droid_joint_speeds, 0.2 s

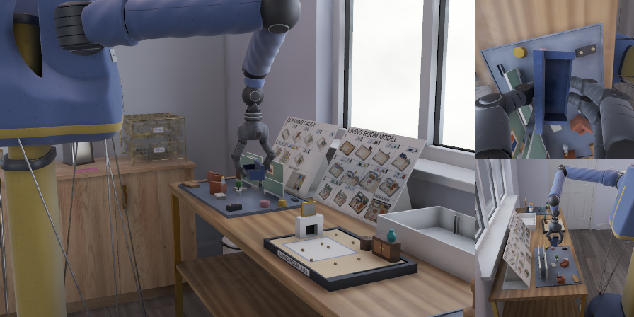R joints 95 25 -113 116 -69 -5 1, 615 -48 130, -1 1 -100, -100 4 2, 47, tips 0 -37 176, 15 32 178, -15 33 178. Torso joints 811. Base. Camera 197 -1858 508, 19 96 -18, 98 -20 -2

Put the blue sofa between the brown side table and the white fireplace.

[0.14, 0.44, -0.06, 0.01, -0.03, 0.09, -0.54, 0.79, 0.000, 0.000, 0.000, 0.000, 0.000, 0.000, 0.000, 0.000, 0.000, -0.001, 0.000, 0.000, 0.00]
